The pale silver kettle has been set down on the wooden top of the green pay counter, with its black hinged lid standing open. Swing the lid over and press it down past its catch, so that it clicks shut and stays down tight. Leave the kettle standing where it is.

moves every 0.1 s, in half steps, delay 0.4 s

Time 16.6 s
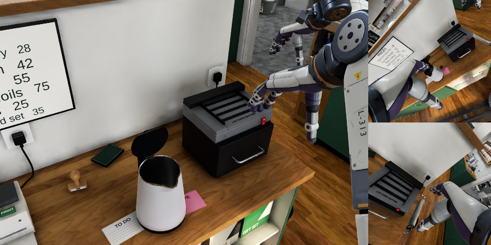C536 R588609493500600500445500584096t515488623i521606624m504606625r487607622l472604602e678589492 L555588379500600500555500416096t515512623i521394624m504394625r487393622l472396602e564589293

hold
L485504508
L464512522500498500500
L441522534500496500500
L426528543500494500500
L418532546500494500500
L418536546500494500500
L418536546500494502500
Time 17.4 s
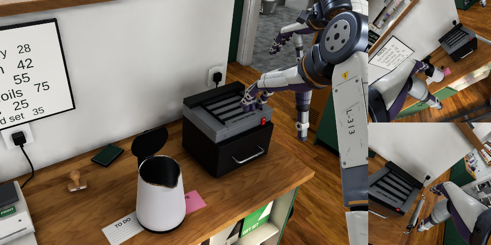C536 R588608493500600500445500584096t515488623i521606624m504606625r487607622l472604602e678589492 L550590382500600500555500417096t515512623i521394624m504394625r487393622l472396602e562589294

L418538548502494502500
L418540548502494502500
L418542546500494502500
L418544546500494502500
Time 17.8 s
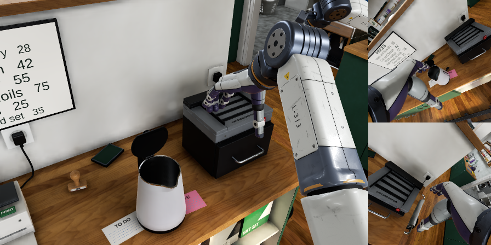C536 R588609493500600500445500584096t515488623i521606624m504606625r487607622l472604602e678589492 L532597392501600499559499419096t515512623i521394624m504394625r487393622l472396602e556588300

L422544546502494500500
L422546546502494500500
L424548546500494502500
L426550543500494502500
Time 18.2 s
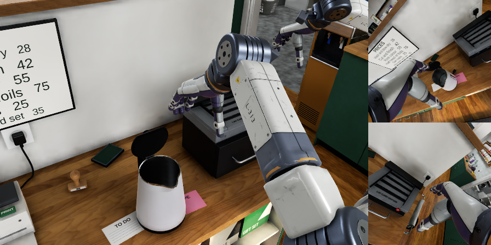C536 R588609493500600500445500584096t515488623i521606624m504606625r487607622l472604602e678589492 L514606402500600499562499422096t515512623i521394624m504394625r487393622l472396602e551586307

L428552543502494502500
L437548536
L452540527502496502500
L471526517
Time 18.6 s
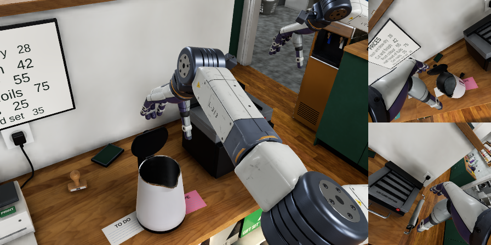C536 R588608493500600500445500584096t515488623i521606624m504606625r487607622l472604602e678589492 L497616412501600499566499425096t515512623i521394624m504394625r487393622l472396602e545583317

L491510507
hold
hold
L500504500
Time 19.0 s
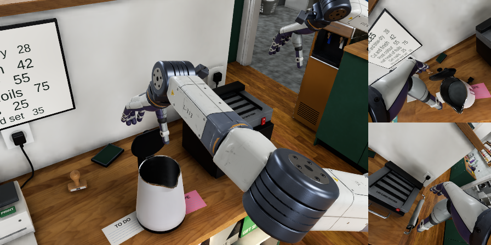C536 R588609493500600500445500584096t515488623i521606624m504606625r487607622l472604602e678589492 L485626419500600500568500427096t515512623i521394624m504394625r487393622l472396602e541582327

L494522503
L490542503
L497548494
L508542479
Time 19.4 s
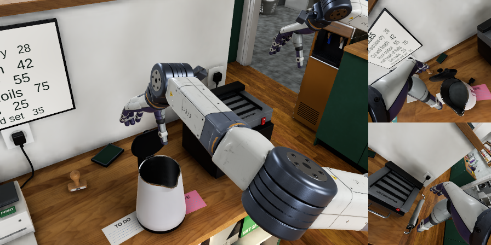C536 R588608493500600500445500584096t515488623i521606624m504606625r487607622l472604602e678589492 L484627419500600501568501427096t515512623i521394624m504394625r487393622l472396602e540582329

L517526468500500500500e506520463
L524516459
L530518453
L533526449
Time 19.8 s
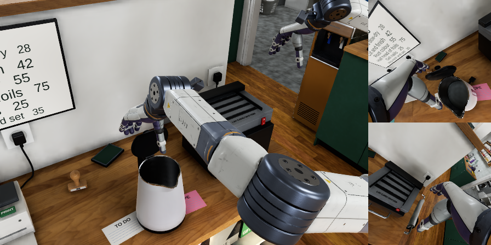C536 R588609493500600500445500584096t515488623i521606624m504606625r487607622l472604602e678589492 L484635419500600500568500427096t515512623i521394624m504394625r487393622l472396602e539585328

L531538451e515548444
L530548457e522520456
L525552465
L517550472
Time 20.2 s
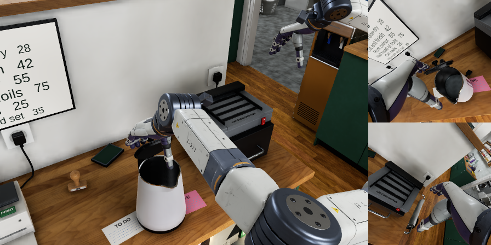C536 R588608493500600500445500584096t515488623i521606624m504606625r487607622l472604602e678589492 L489640409500600501569501427096t515512623i521394624m504394625r487393622l472396602e541592318

L510542483
L505536491
L500532496
L500530498
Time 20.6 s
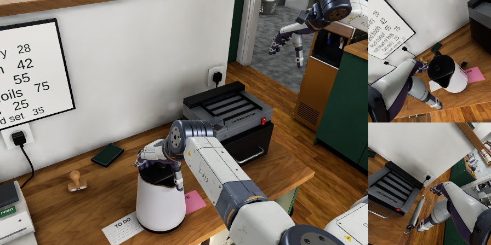C536 R588608493500600500445500584096t515488623i521606624m504606625r487607622l472604602e678589492 L495650401500600501568501427096t515512623i521394624m504394625r487393622l472396602e545597308

L502532498
L502540498
L498540500
Lm501502503
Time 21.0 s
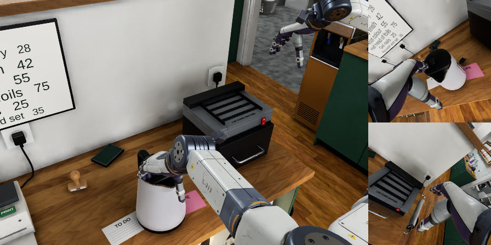C536 R588608493500600500445500584096t515488623i521606624m504606625r487607622l472604602e678589492 L496657399499600501568502427096t515512623i521394624m504394625r487393622l472396602e547596306

hold
hold
L498506500i500501501m501502504
L498474500
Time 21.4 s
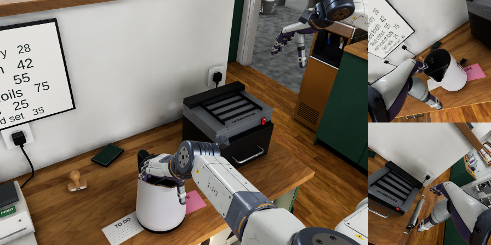C536 R589608493500600500445500584096t515488623i521606624m504606625r487607622l472604602e678589492 L496658399495600504569506427096t515512623i521393624m503392623r487393622l472396602e547595306

L498436502m501504502
L508408497m500501499
L529398487i500498499
L544408482
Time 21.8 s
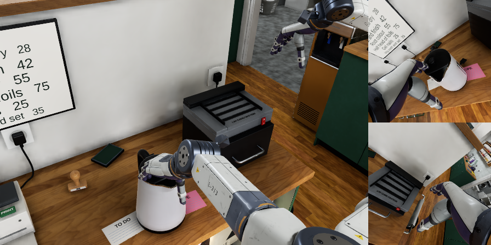C536 R589608493500600500445500584096t515488623i521606624m504606625r487607622l472604602e678589492 L497657399497600503569504427096t515512623i521395624m504392626r487393622l472396602e548595305

L556424478
L562444478m500499499
L556462480e546472473
L548476481
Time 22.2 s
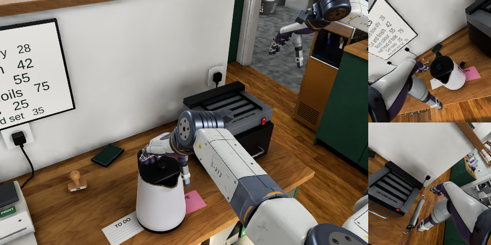C536 R588608493500600500445500584096t515488623i521606624m504606625r487607622l472604602e678589492 L500638397500600501568501427096t515512623i521397625m504395626r487393622l472396602e550592304

L529488489
hold
L498502500
hold
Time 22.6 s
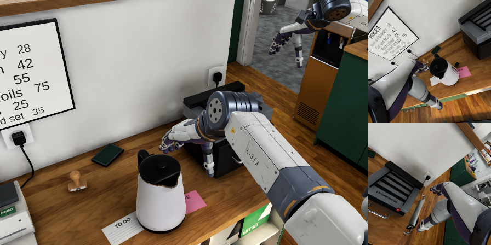C536 R588609493500600500445500584096t515488623i521606624m504606625r487607622l472604602e678589492 L512627393500600500568501427096t515512623i521398625m504394625r487393622l472396602e559585299

hold
hold
hold
hold
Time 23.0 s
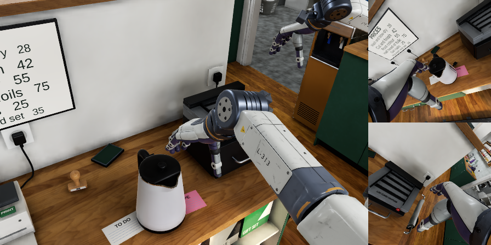C536 R588608493500600500445500584096t515488623i521606624m504606625r487607622l472604602e678589492 L515626392500600500568500427096t515512623i521398625m504393625r487393622l472396602e562584297

hold
hold
hold
hold
hold
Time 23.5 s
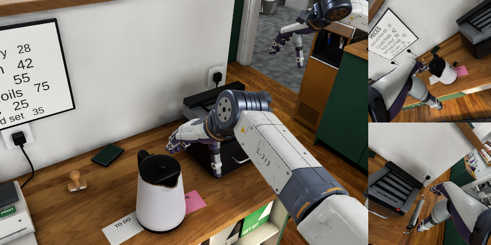C536 R588608493500600500445500584096t515488623i521606624m504606625r487607622l472604602e678589492 L515626392500600500568500427096t515512623i521398625m504393625r487393622l472396602e562584297

hold
hold
hold
hold
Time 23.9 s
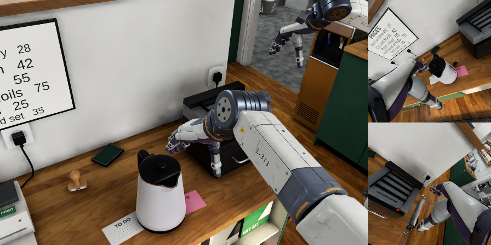C536 R588608493500600500445500584096t515488623i521606624m504606625r487607622l472604602e678589492 L515626392500600500568500427096t515512623i521398625m504393625r487393622l472396602e562584297

hold
hold
hold
hold
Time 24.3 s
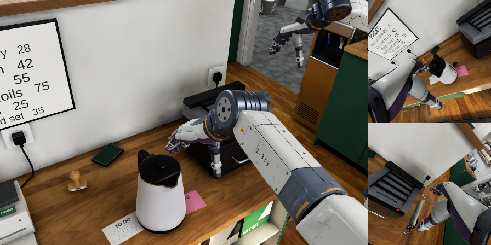C536 R588609493500600500445500584096t515488623i521606624m504606625r487607622l472604602e678589492 L515626392500600500568500427096t515512623i521398625m504393625r487393622l472396602e562584297

done
